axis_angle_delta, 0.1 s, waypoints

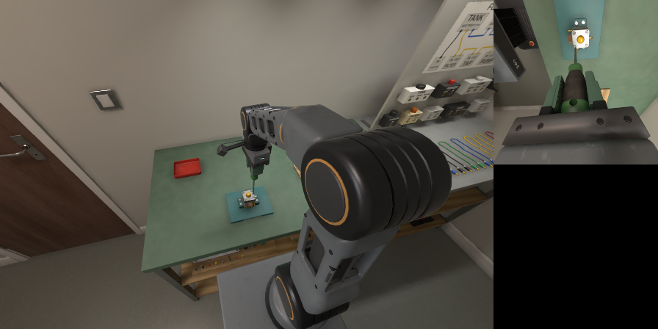R 415 12 251, 0 0 -100, 99 11 0, 31. Base. Head -15 47. Camera 17 146 714, 66 -18 -73, -26 -97 0

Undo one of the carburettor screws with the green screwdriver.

position: 0.3 0.4 0.0; rotation: 0.00 0.00 -1.00 29.0; gripper: 2.3
base: 0.0 0.0 0.0
head: 0.5 -0.2
